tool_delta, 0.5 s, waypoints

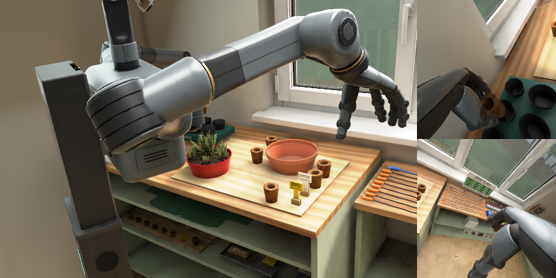R 272 316 745, 0 100 0, 90 0 44, 96, tips 17 -13 122, 29 106 123, 6 107 125, -18 107 121. L -89 569 1796, 0 100 -1, -94 0 -34, 41, tips 17 -14 124, 26 -72 124, 6 -71 125, -13 -42 57. Base. Camera 1520, -4 39 92, 99 10 0

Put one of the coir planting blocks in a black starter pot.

R500500500t500500500i500500500m500500500r500500500 L438535517500500498485t501488499i500505499m500506498r500501501 B500500500
